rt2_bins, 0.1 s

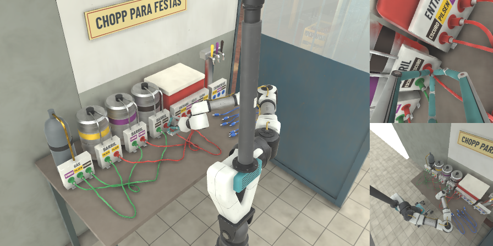R 683 -249 856, 82 1 -58, -58 3 -82, 10, tips 0 -11 196, 9 8 198, -9 8 198. Base. Camera -387 685 1973, 56 -56 -61, -70 -71 1

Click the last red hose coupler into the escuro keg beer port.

0 130 128 129 128 128 128 255 128 128 128 128 128 128 128 128 128 128 128 128
